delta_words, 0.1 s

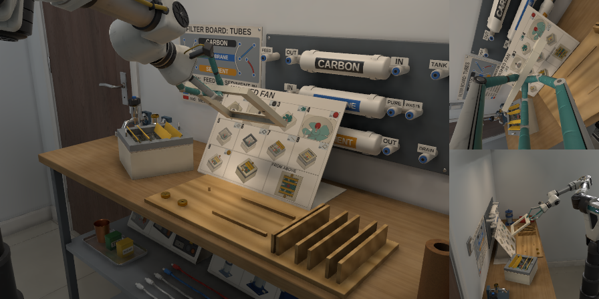R -20 203 1027, 49 51 71, -35 86 -37, 6, tips 0 -18 198, 6 3 196, -2 3 197. Base. Camera 513, 0 32 95, 100 1 0

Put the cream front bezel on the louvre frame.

R left 40 up 1 away 46 tipaway 6 ccw 15 tipright 4 open 40t500541481i480471484m522468481 B500500500
